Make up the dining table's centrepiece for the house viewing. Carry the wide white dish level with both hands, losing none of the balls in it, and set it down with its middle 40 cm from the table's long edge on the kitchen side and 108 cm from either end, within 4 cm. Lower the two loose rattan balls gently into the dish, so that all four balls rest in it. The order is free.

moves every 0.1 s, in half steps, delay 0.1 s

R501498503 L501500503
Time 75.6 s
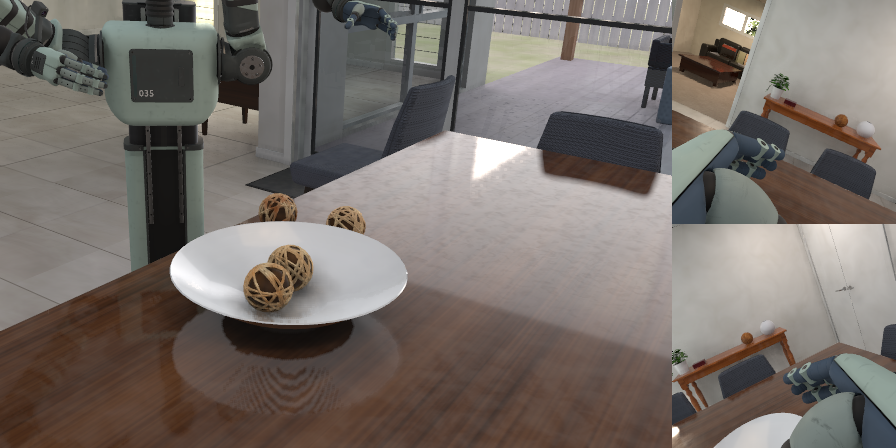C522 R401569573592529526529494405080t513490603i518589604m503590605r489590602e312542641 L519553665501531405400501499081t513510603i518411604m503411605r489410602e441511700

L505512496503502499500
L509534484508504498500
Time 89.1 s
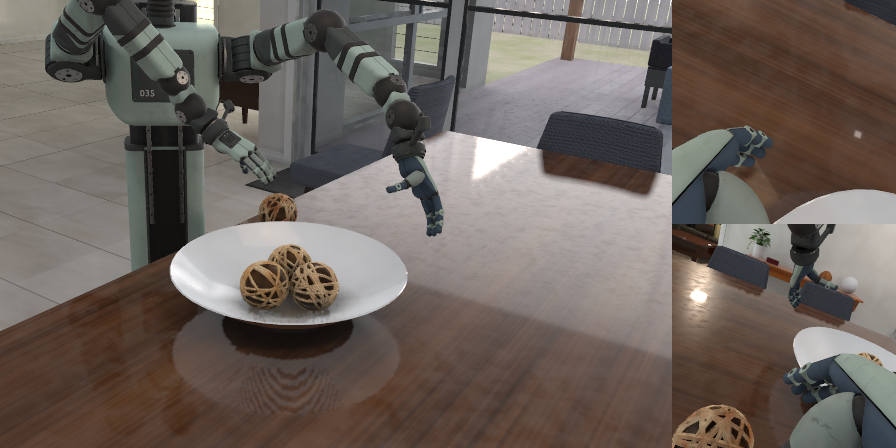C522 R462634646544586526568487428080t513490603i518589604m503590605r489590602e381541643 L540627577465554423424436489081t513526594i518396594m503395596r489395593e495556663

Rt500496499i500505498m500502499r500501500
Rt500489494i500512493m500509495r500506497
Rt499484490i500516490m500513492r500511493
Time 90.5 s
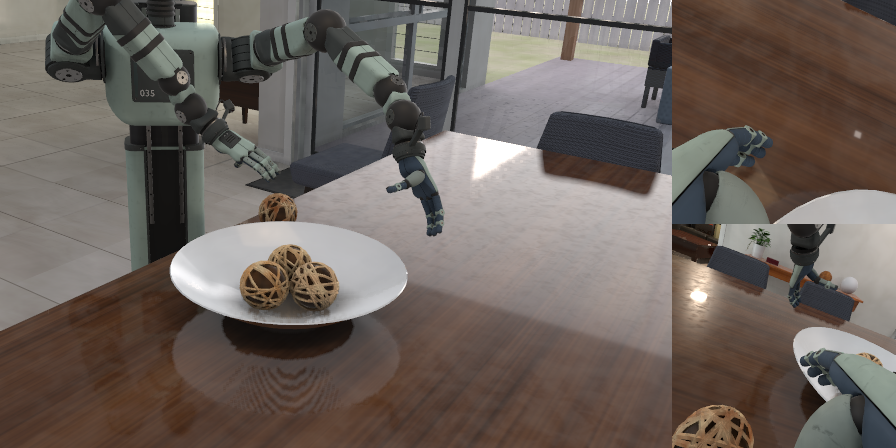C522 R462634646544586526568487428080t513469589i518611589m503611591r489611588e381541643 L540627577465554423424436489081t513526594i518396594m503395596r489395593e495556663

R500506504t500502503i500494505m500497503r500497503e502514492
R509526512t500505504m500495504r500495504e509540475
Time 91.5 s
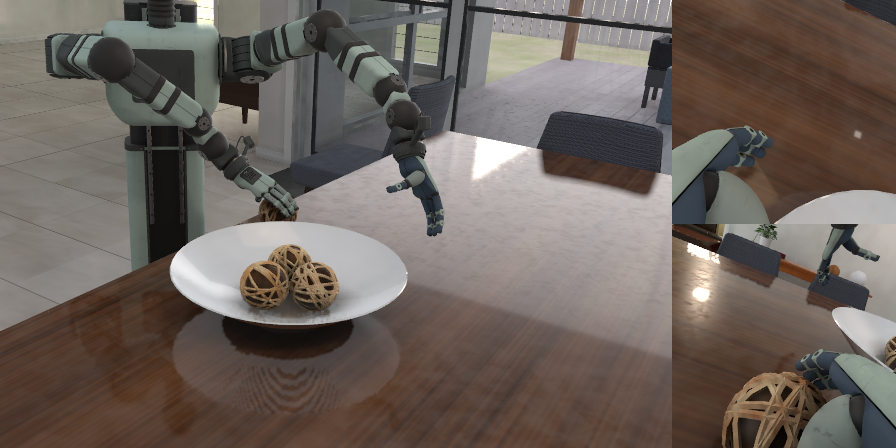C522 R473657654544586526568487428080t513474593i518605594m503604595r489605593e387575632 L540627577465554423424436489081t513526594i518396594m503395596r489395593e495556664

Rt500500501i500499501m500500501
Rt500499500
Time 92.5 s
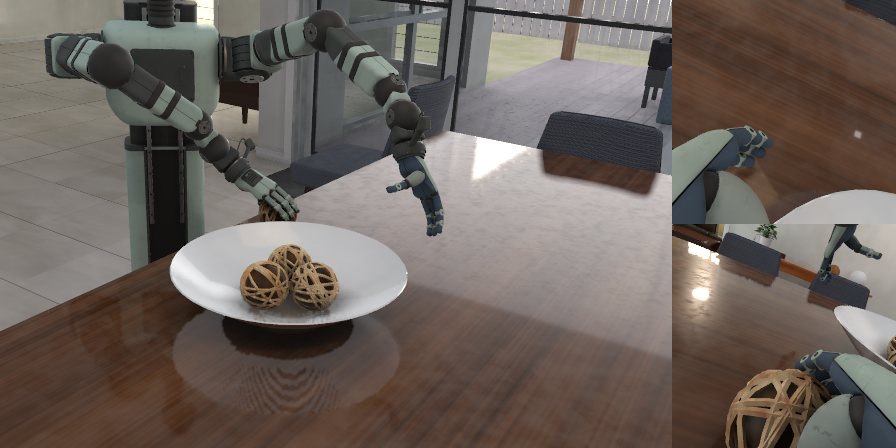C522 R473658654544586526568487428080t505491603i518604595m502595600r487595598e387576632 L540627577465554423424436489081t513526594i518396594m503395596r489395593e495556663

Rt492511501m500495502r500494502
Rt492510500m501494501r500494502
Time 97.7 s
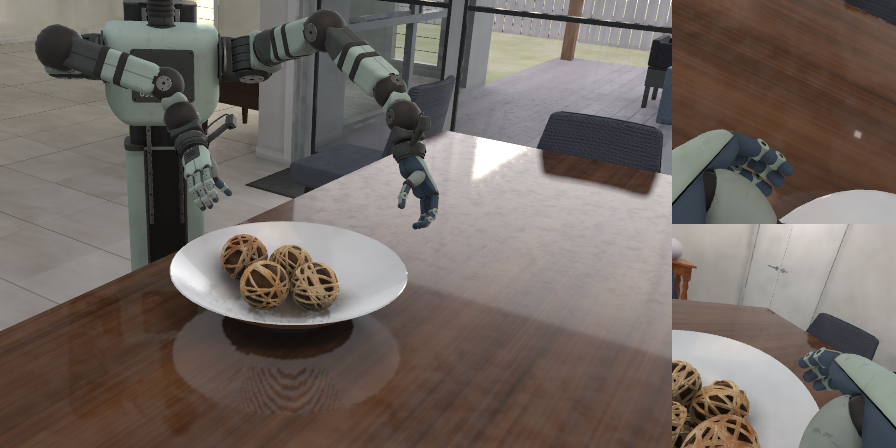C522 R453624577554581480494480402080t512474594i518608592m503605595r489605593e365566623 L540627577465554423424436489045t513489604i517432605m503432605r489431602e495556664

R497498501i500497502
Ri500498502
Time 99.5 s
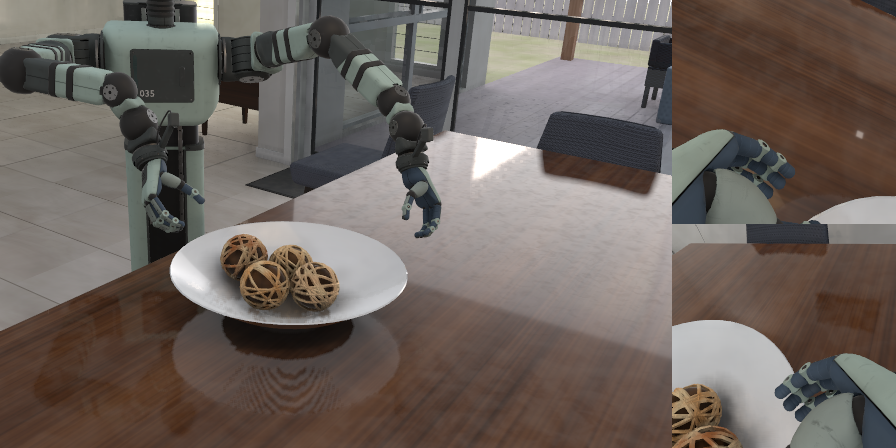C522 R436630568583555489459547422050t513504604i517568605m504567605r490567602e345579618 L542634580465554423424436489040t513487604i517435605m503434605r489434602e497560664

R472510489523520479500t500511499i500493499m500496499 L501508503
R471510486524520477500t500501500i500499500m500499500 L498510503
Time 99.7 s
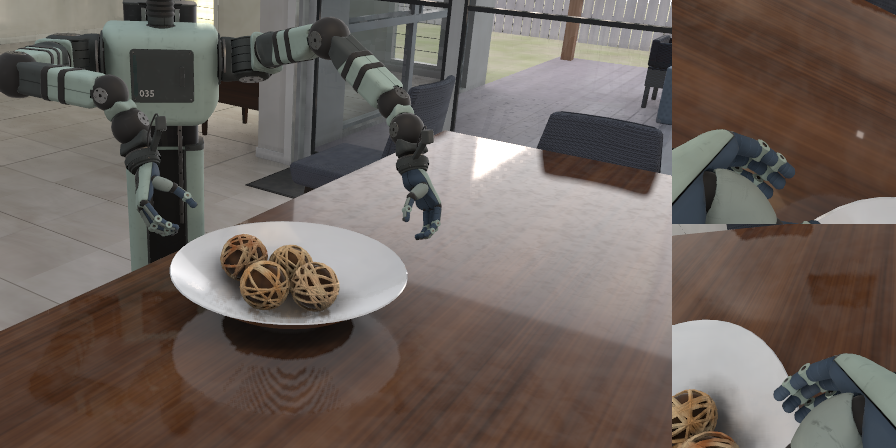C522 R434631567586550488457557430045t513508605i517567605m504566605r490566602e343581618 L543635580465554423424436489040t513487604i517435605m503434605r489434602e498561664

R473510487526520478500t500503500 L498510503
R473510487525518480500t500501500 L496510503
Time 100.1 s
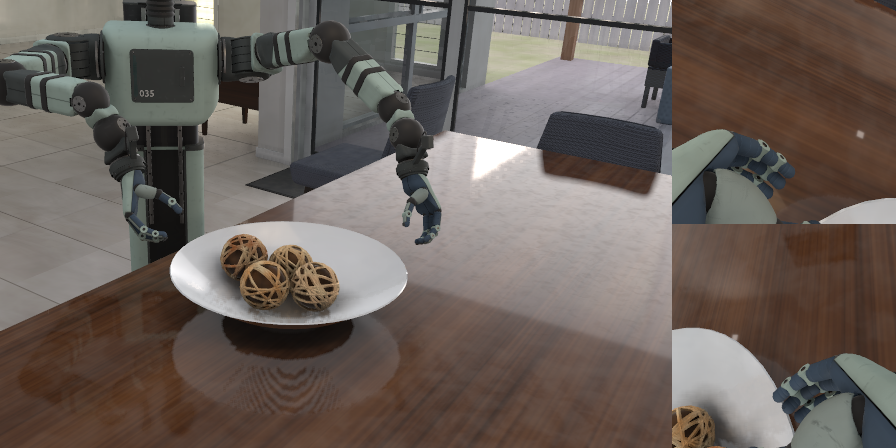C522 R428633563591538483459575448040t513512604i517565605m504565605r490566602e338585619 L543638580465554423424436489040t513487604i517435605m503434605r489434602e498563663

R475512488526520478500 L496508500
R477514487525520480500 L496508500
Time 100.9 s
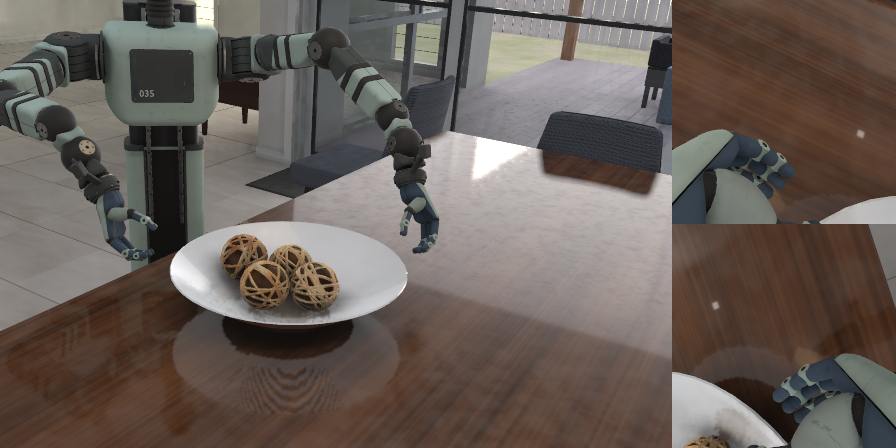C522 R422640557593518467477597489040t513513604i517565605m504566605r490566602e334596620 L542642579465554423424435489040t513487604i517435605m503434605r489434602e498566662

R504510500510510490500 L496502503
L496500503
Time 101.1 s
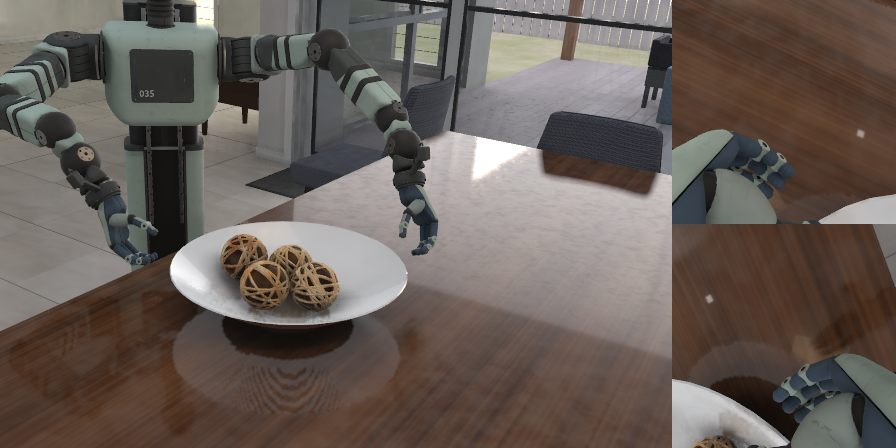C522 R423641557592516464481598496040t513513604i517565605m504566605r490566602e335598620 L542642578465554423424435489040t513487604i517435605m503434605r489434602e498566662

R499500502501502498500
hold
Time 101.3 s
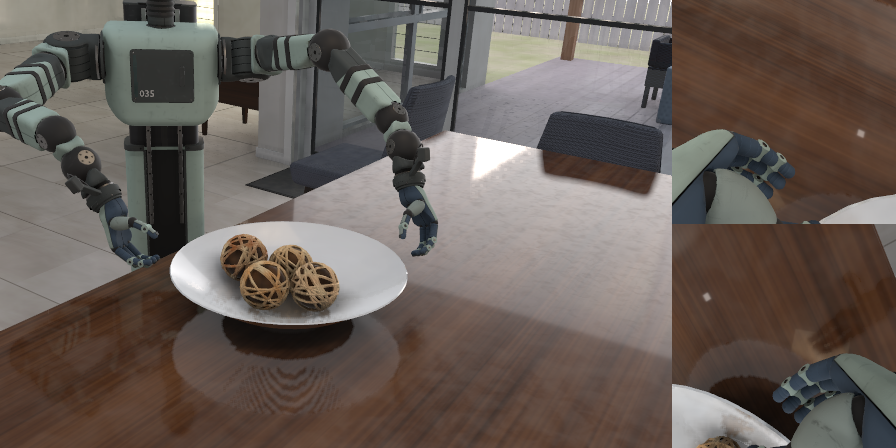C522 R423642557592515463482598497040t513513604i517565605m504566605r490566602e335598621 L541643578465554423424435489040t513487604i517435605m503434605r489434602e498566662

hold
R518510496t500502500i500498500m500499500r500498500 L483506481t500499500i500501500m500501500r500502500
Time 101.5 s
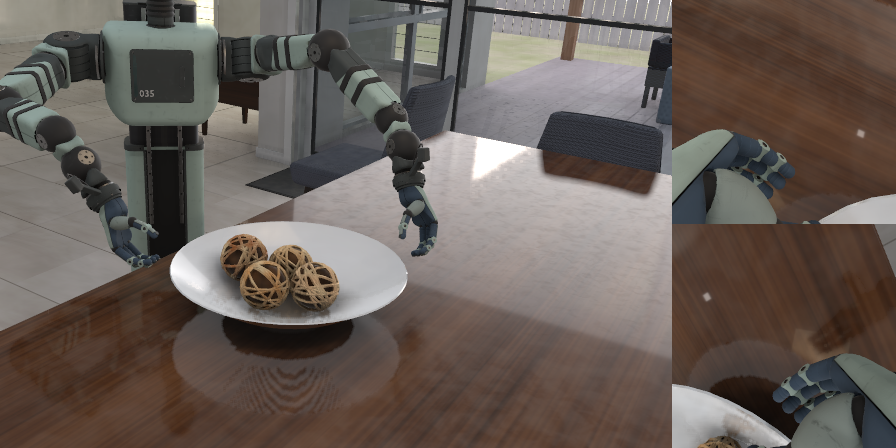C522 R423642557592515463483598497040t513513604i517565605m504566605r490566602e335598621 L541643578465554423424435489040t513487604i517435605m503434605r489434602e498566662

R542524491t500505500i500495500m500495500r500495500 L469516462t500495500i500505500m500505500r500505500
R558536486r500495500 L457528446
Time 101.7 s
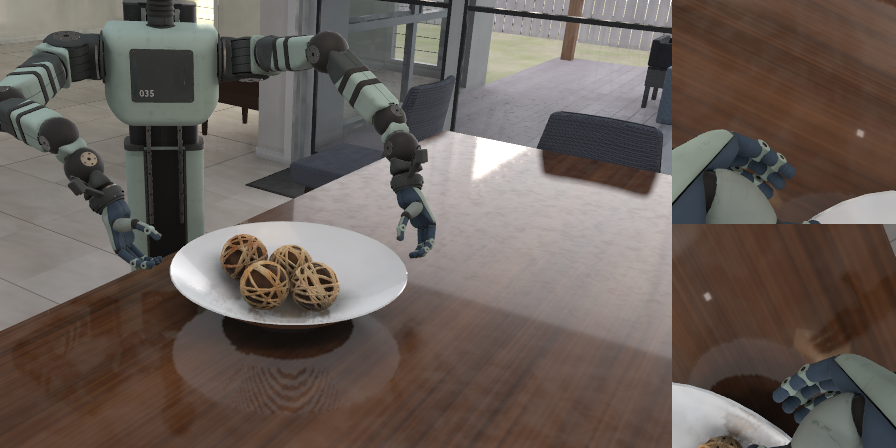C522 R427644556592515463483598497037t513514604i517564605m504564605r490564602e340598620 L538644574465554423424435489037t513486604i517436605m503436605r489436602e496569660

R561538481t500504500i500496500m500495500r500496500 L456532443i500504500m500505500r500504500
R549530486t500505500i500497500m500499500 L463526455t500495500i500502500m500501500
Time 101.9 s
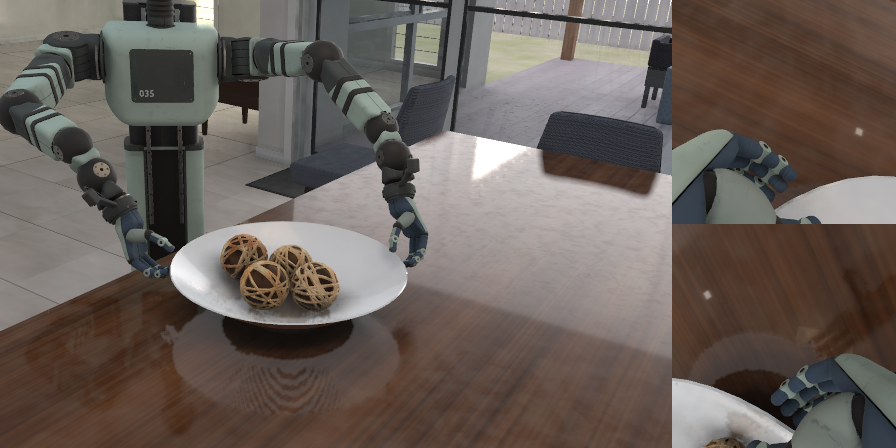C522 R434649553592515463483598498031t513517604i517561605m504561605r490561602e349599620 L533648568465554424425435489031t513482604i517439605m504439605r489439602e493575656

R532518492t501518496i500490498m500496499 L474516472t501482496i500510498m500505499
R513506498t500501500i501500500m500499500 L485504490t500499500i500501500m500501500
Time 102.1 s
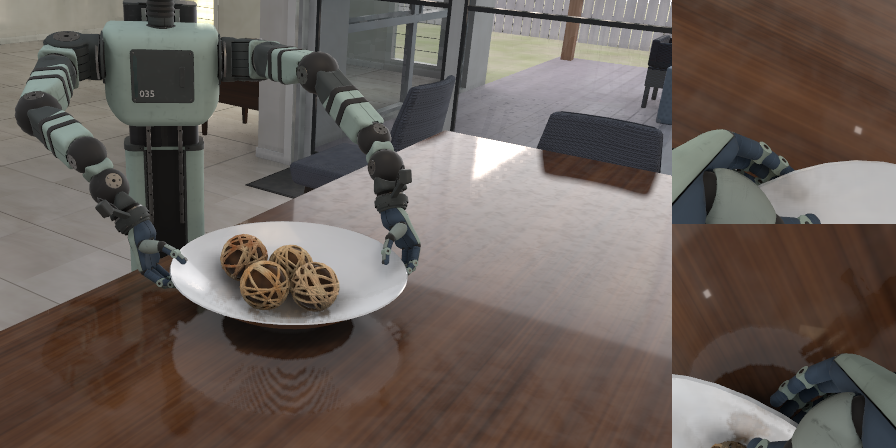C522 R438651552592515463483598498024t513522604i517558605m504560605r490560602e356600621 L531651564465554424425435489024t513477604i517442605m504440605r489440602e492579655

Ri500502500
Rm500501501 Lm500498501
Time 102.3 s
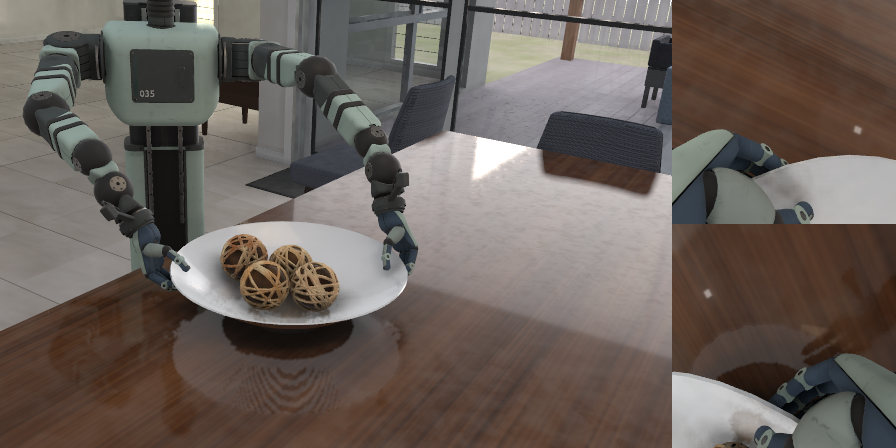C522 R439651551592515463483598497022t513523604i518558605m504559605r490560602e357600621 L530651564465554423425435489022t513476604i517443605m504442605r489440602e491580655

hold
Lt500502500
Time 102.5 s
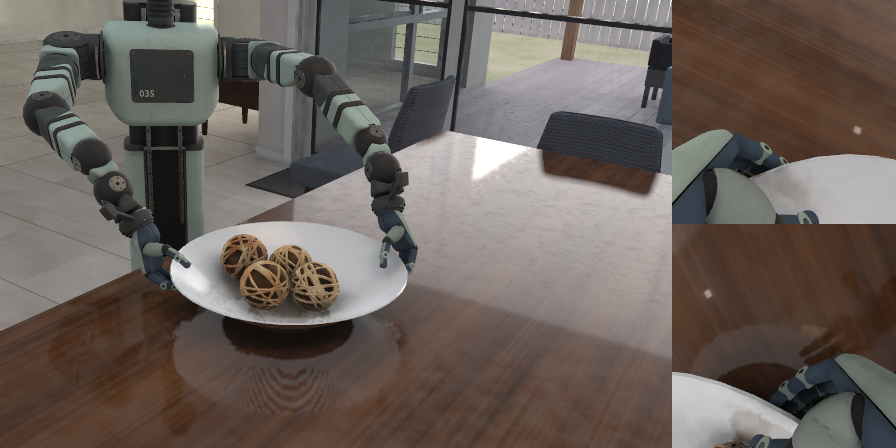C522 R439651551592515463483598498027t513520604i517559605m504560605r490560602e357600621 L530651564465554423425435489027t513480604i517441605m504440605r489440602e491580655

hold
R497498505
hold
R497500505
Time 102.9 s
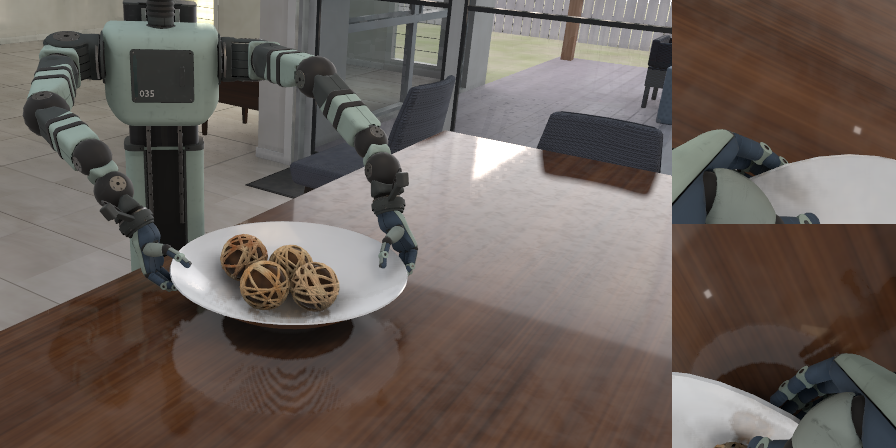C522 R439651552592515463483598498027t513520604i517559605m504560605r490560602e357600621 L530651564465554423425435489028t513481604i517441605m504440605r489440602e491580655

hold
hold
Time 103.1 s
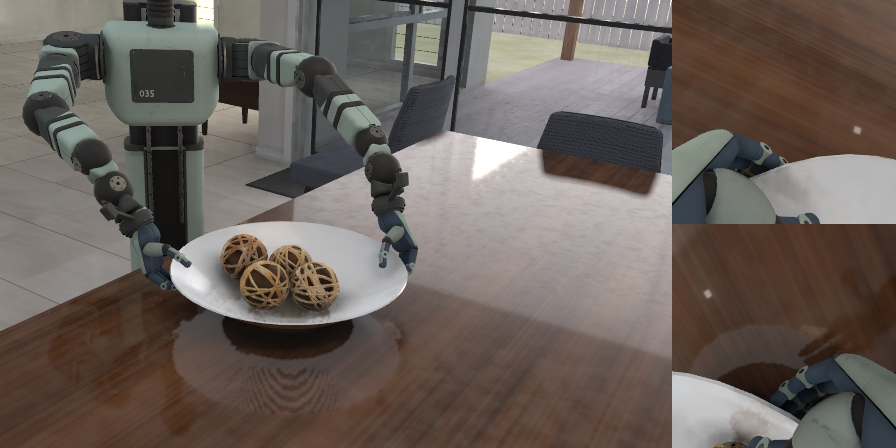C522 R439652552592515463483598498027t513520604i517559605m504560605r490560602e357600621 L530651564465554423425435489028t513481604i517441605m504440605r489440602e491580655

hold
Rt500503500i500497500m500496500r500496500 L497498505t500497500i500503500m500504500r500503500
Rt500505500i500496500m500495500r500494500 Lt500496500i500504500m500505500r500505500
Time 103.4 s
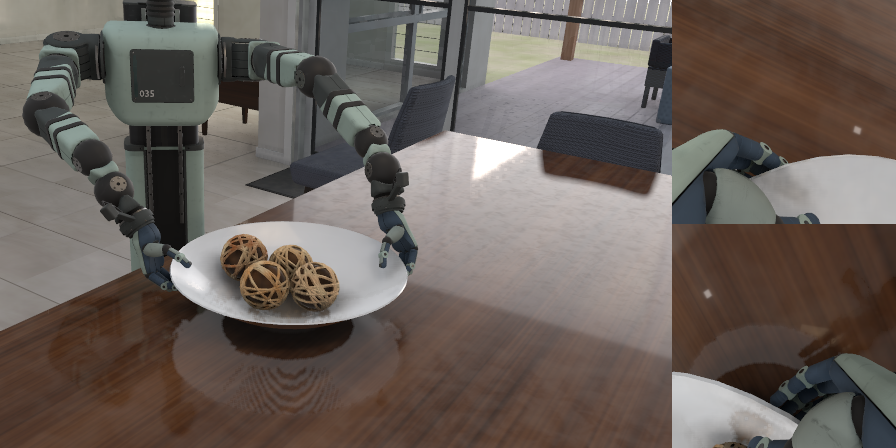C522 R439652552592515463483598498026t513520604i517559605m504559605r490560602e357600621 L530651564465554423425435489027t513481604i517441605m504441606r489440602e491580655

Ri500496500m500495500 Lt500496500i500504500m500506499r500505500
Rt500504500i500496500m500494500r500494500 Lt500496500i500504500m500506499r500505500
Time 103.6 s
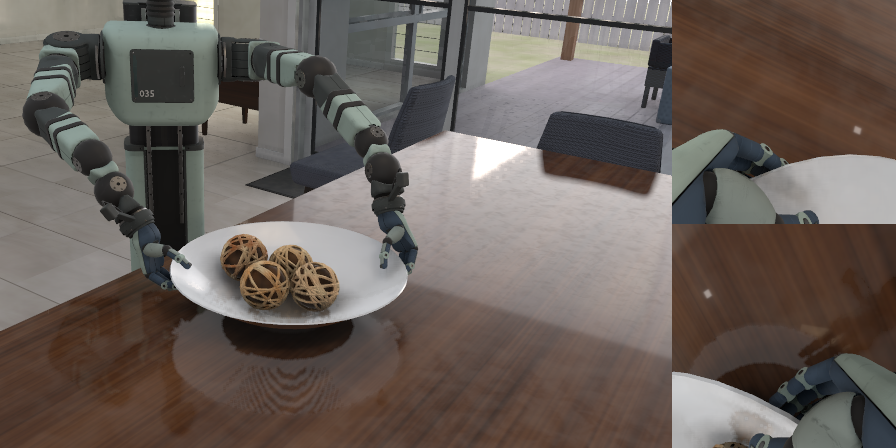C522 R439652552592515463483598498019t513523604i517556605m504555606r490555602e357600621 L530651564465554423425435489021t513478604i517444605m504445605r489444602e491580655

Rt500504500i500496500m500494500r500494500 Lt500497500i500504500m500505500r500505500
Ri500496500m500494500r500494500 Lt500497500i500504500m500504500r500505500
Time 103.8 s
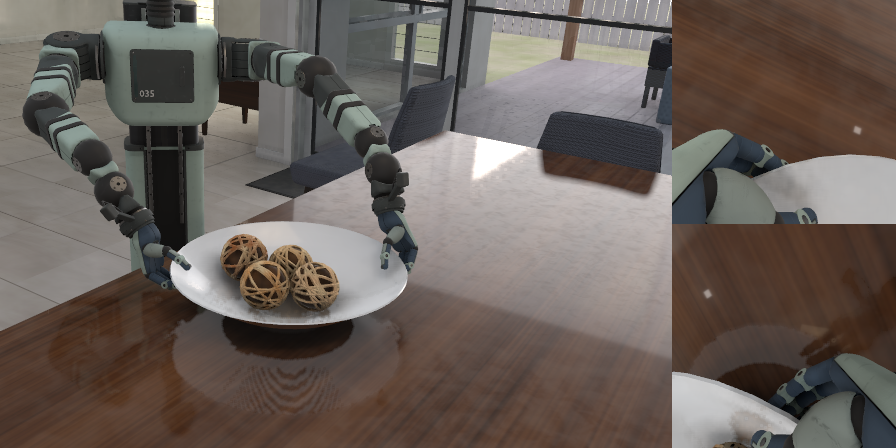C522 R439652552592515463482598498015t513525604i517554605m504552606r489553603e357600621 L530651564465554423425435489016t513476604i517447605m504448605r489447602e491580655

Rt500504500i500496500m500494499r500500499 Lt500497500i500504500m500504500r500505500
Rt500504500i500496500m500500499 Lt500496500i500504500m500505500r500505500
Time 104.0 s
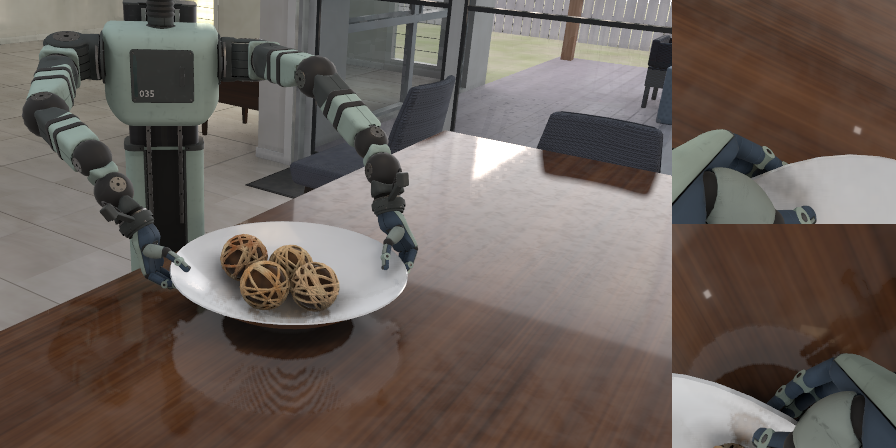C522 R438652552592516463482598498011t513527604i517552605m504550606r489552603e357600621 L530651564465554423425435489012t513474604i517449605m504450605r489450602e491580655

Rt500504500i500496500 Lt500496500i500505500r500505500
Rt500499500i500495500 Lt500496500i500505500m500505500r500505500
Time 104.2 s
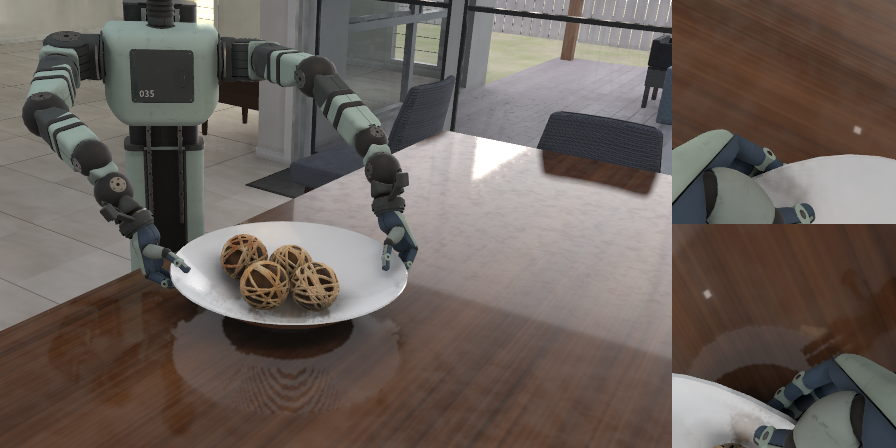C522 R439652552592515463482598497008t513529605i517549605m504551606r489553602e357600621 L530651564465554423425435489007t513472604i517451605m504453605r489453602e491580655

Ri500495500 Lt500496500i501500500m500505500r500505500
Rt500507498i500497499m500497499 Lt500496500i500499500m500501500
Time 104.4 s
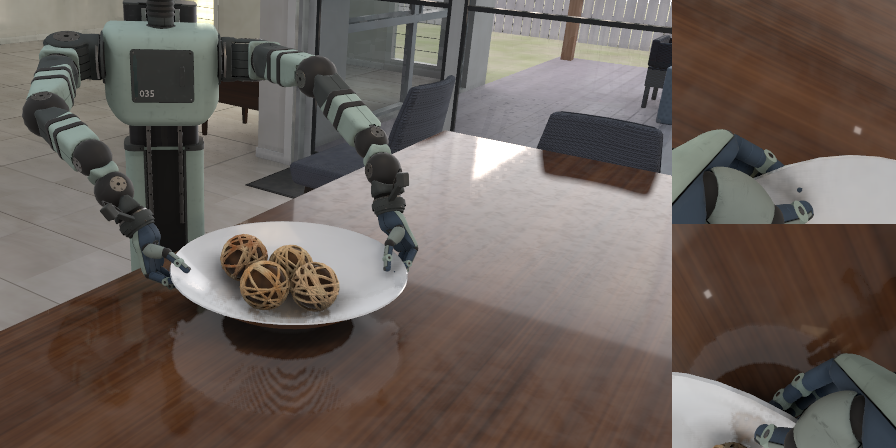C522 R439652552592515463482598498008t513528604i517548606m504552605r489554602e357600621 L531651564465554423425435489004t513470604i518452606m503455606r489456602e492580655

Rt502524490i499488494m500493497r500497499 Lt500499500i500503499m500501499r500503500
Rt505536480i499480489m500489495r501495498 Lt501484494i499512496m500505497r500504500
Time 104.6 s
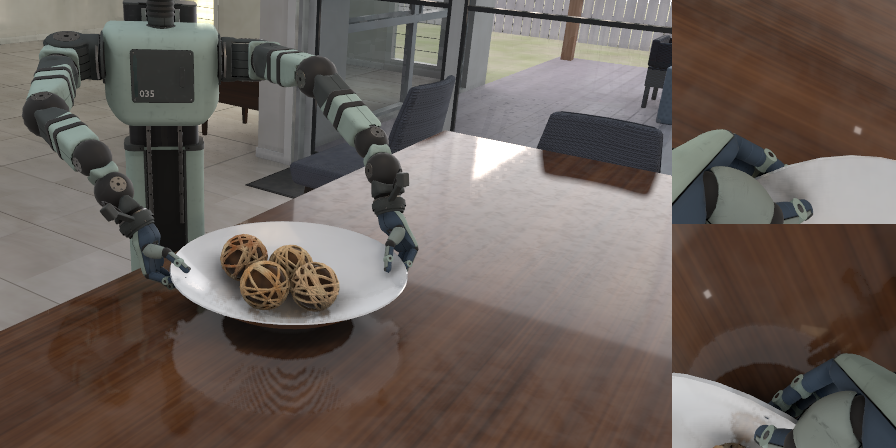C522 R439652552592515463482598498005t513532604i517547605m503551605r489553602e357600621 L531651564465554423425435489004t513469605i518451606m503454606r489457603e492580655

Rt506537476i499477487m501486493r501494498 Lt504470484i499520491m501511494r501506497
Rm501486493 Lt506462474i498525486m501514492r502508496
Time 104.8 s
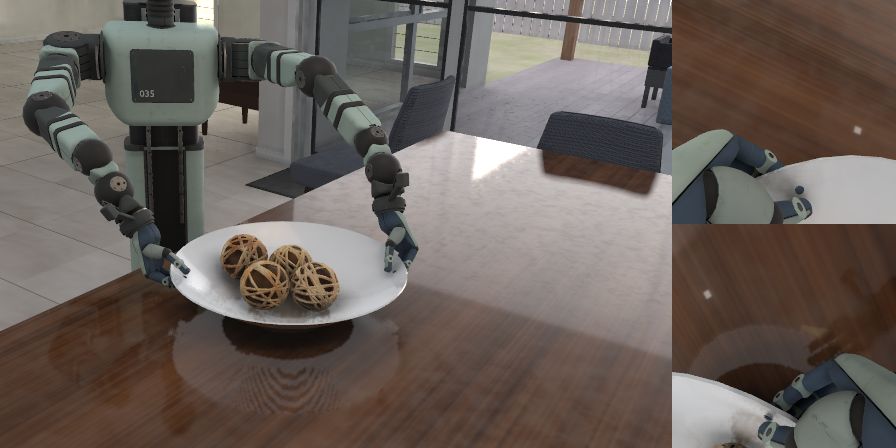C522 R439652552592516463482598498003t512533603i517546605m503551605r490552601e357600621 L531651564465554423425435489000t513468604i517454605m504456605r489458603e492580655

Ri499479488 Lt506463475i499524487r502508496
R496498503 L495498504m500514492
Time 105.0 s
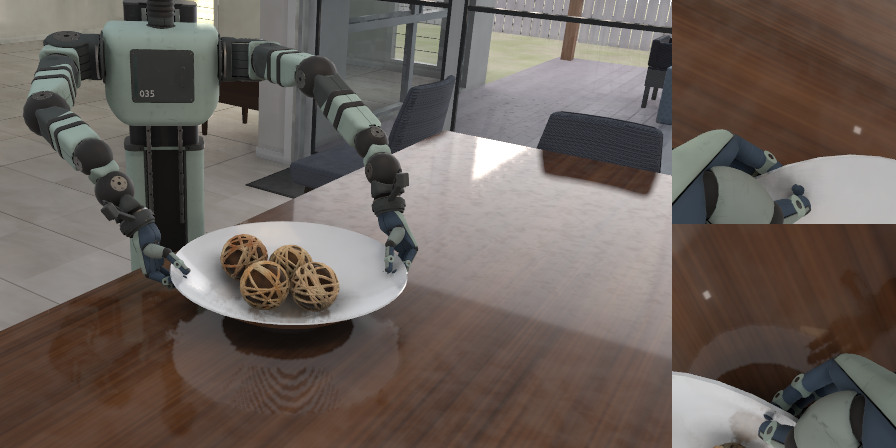C522 R439652552591516463481598498002t512533603i517546605m505551605r490552601e357599621 L530651564465554423425435489000t514466603i517454605m504456605r489458603e491580655

Li498525486
hold
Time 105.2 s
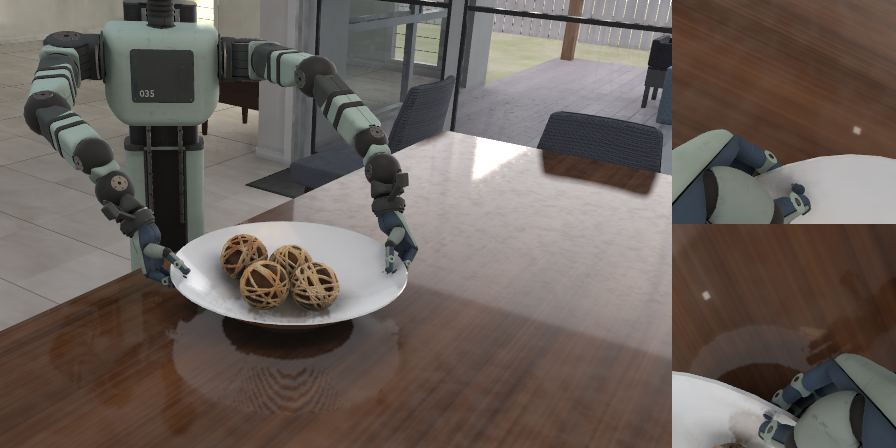C522 R439652552591517463481598498002t512533603i518546604m505551605r490552601e357599621 L530651564465554423424435489000t514467604i518454605m504456605r489458603e491580655

Lt504464476
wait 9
R498492503t508535477 L497490505
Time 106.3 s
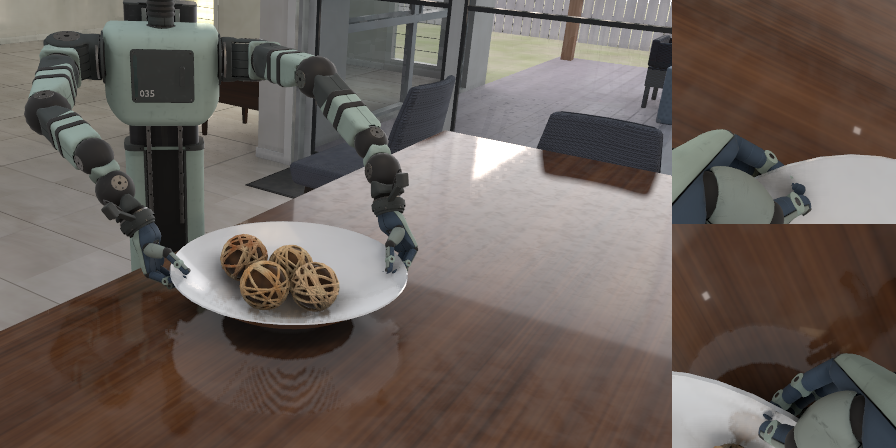C522 R439652552591517463481598498002t512533603i518546604m505551605r490552601e358599621 L530651564465554423424435489000t514467604i518454605m504456605r489458603e491580655

R500482504 L498482508498498499500
R502468508498498495500 L501468510r502509495
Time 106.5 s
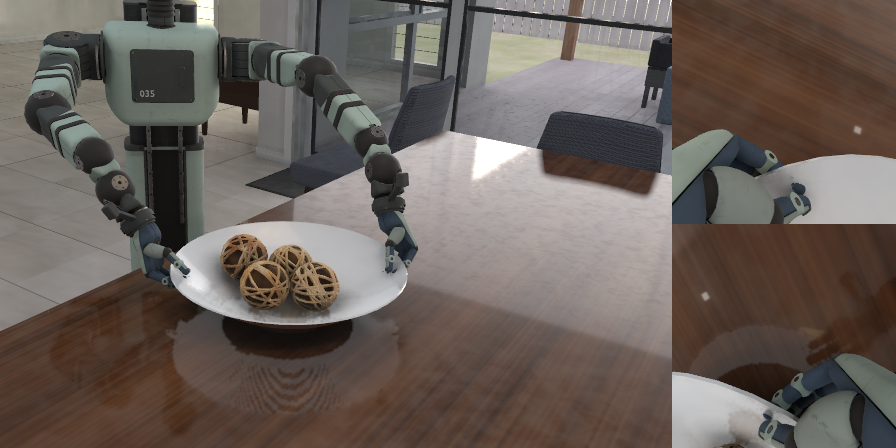C522 R439651552591518463480598498002t513534603i518546605m505551605r490553602e357599621 L531651564465554423424435489000t514467604i518454605m503456605r489458603e491578655

R507454516 L506454515
R515450527m499485492 L513448530e501466507
